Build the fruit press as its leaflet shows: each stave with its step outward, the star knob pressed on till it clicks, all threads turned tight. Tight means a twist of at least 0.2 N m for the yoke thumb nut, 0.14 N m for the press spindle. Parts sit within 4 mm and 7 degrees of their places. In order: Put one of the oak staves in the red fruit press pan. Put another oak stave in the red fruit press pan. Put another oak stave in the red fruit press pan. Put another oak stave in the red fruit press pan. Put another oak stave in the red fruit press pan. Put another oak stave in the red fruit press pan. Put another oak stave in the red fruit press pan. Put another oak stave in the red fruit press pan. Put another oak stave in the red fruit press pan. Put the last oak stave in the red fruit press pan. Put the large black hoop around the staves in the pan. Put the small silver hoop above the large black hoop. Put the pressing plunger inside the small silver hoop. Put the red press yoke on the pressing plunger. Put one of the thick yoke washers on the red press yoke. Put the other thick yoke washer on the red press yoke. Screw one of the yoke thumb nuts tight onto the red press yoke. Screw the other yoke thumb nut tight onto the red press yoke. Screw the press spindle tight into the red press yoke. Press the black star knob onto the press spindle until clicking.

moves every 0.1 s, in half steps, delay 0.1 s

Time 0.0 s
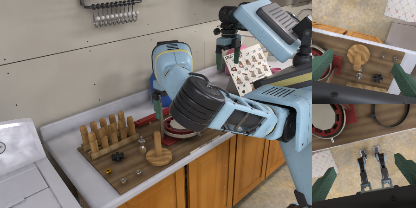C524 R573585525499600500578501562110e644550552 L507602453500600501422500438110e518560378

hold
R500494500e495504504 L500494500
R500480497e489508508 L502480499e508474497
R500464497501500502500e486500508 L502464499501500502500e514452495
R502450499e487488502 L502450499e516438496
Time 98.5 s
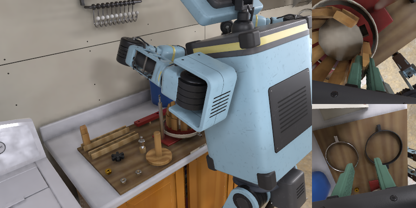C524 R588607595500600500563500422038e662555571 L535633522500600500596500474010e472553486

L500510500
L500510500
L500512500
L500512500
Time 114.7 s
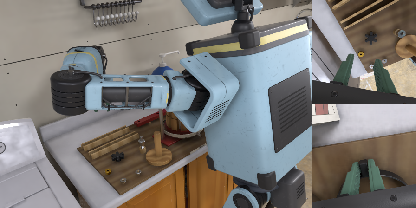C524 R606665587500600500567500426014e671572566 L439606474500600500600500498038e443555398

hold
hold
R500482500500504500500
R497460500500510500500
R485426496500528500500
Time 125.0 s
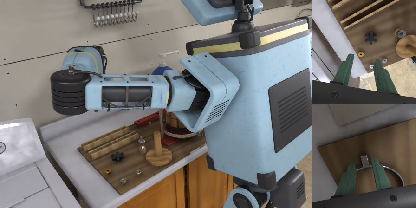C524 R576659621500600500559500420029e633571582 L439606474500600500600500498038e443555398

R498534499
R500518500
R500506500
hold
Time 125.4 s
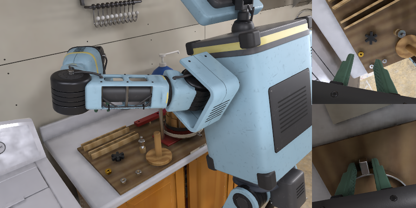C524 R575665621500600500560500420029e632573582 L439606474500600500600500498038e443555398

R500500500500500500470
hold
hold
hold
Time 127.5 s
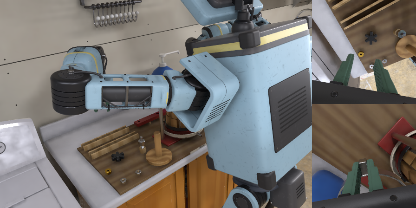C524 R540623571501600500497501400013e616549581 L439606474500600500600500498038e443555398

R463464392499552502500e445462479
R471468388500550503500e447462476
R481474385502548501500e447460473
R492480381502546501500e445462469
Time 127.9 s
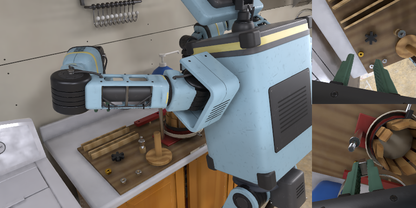C524 R533616547501600501459501409013e603540576 L439606474500600500600500498038e443555398

R497486381500544503500e446462465
R503496380499542502500e441464459
R505508387500538500500
R505532410502530501500
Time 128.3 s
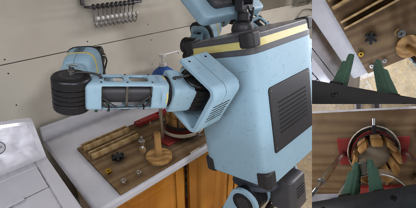C524 R533614520501600500432501426013e590531568 L439606474500600500600500498038e443555398

R503552438502522501500
R501548470499512502500
R501532493
R500514500
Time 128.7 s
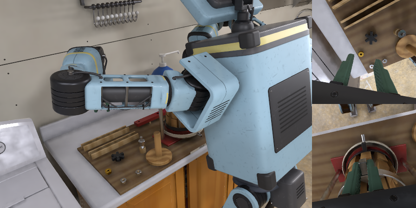C524 R533624509501600499423500436013e578533562 L439606474500600500600500498038e443555398

R499504502
hold
hold
R502498501503502502500
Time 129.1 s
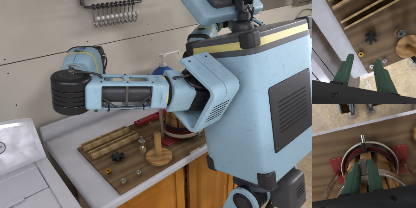C524 R533625509501600499423500436013e577533562 L439606474500600500600500498038e443555398

hold
R500498500
R497500500
R497510500503498500500
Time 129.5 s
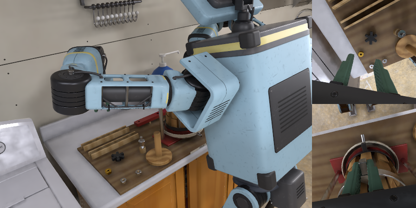C524 R533625509500600500422500437013e577533562 L439606474500600500600500498038e443555398

R496522499504498501500
R496524499
R498518499
R500516503
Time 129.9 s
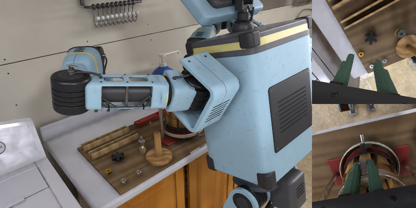C524 R532629509500600501423501436013e575535561 L439606474500600500600500498038e443555398

R502516501
R500514500
R500510500
R500506500
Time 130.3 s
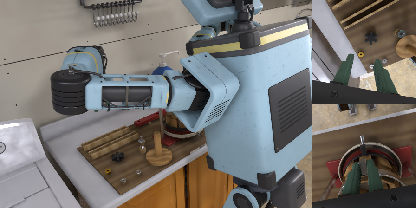C524 R533633509500600501423501436013e573537561 L439606474500600500600500498038e443555398

hold
hold
hold
R499512502
R499524502
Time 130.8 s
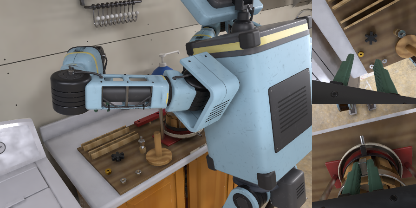C524 R533633509500600501423501436013e573538561 L439606474500600500600500498038e443555398

R500524500
R500514500
R500506500
hold
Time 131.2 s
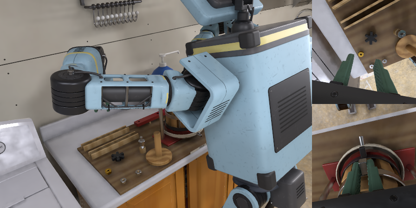C524 R532638509499600501423500436013e571540561 L439606474500600500600500498038e443555398

hold
R502502501498500496524
hold
hold
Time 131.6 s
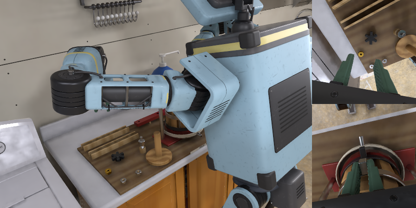C524 R532638509500600501423500436029e571541561 L439606474500600500600500498038e443555398

hold
R498500499500500500500
hold
R500500500
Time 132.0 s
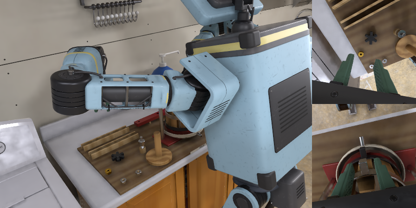C524 R532639509500600501423500436037e571541561 L439606474500600500600500498038e443555398

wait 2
R502480501500496500500 L504482501500510500500
R503456505500490500500e522468502 L514462501503524500512
R515430522500480500500 L547450502506550499500
R531414542500470500500 L580456502506576499500
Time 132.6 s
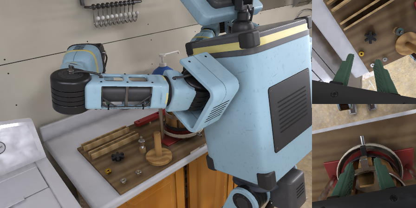C524 R533634509500600501425500433037e573538561 L440602475500600501599500490045e443554398

R546416562497462500500 L594478503504590498500e502486501
R553430575497456500500 L596504502504592495500
R557444583498452499500 L591526501504594495500
R559450587498450499500 L586536501504594495500
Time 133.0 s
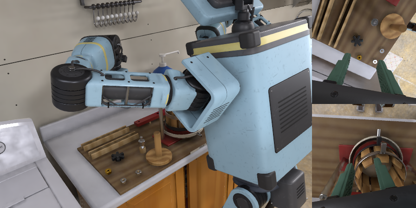C524 R541617522499600500446500416037e595531570 L459597475503600504575500434050e444552398

R560458588498448499500e627512524 L581544500502594494500e492502527
R563462591500446500500 L578550498501594493500e493502535
R564466594500446500500 L575560498501594493500e491504544
R562466595500446500500 L570572499499592492500
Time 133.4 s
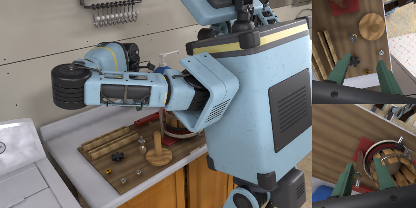C524 R554607542499600500481500402037e623533575 L476606475509600502514500401050e442553403

R560470595500446500500 L554582497498582493500
R558470597501448498500 L537584496498568493500
R560474598501450498500 L518564496498542496500
R559478600500450500500e566528484 L506540499
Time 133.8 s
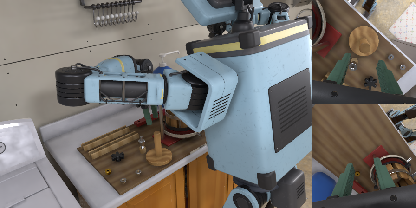C524 R569599565499600500525500403037e649544574 L489625474514599492451500413050e439559416

R559484603500454500500 L500516500500504500500
R556494603501458498500 L500504500
R546520590501464498500
R535542571503472500500
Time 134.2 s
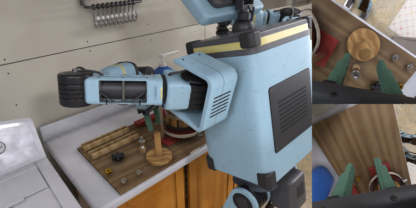C524 R582597587499600499555500417037e659550572 L489628474513599491447500415050e439560417

R519546540503484500500
R507534513
R500518500
hold
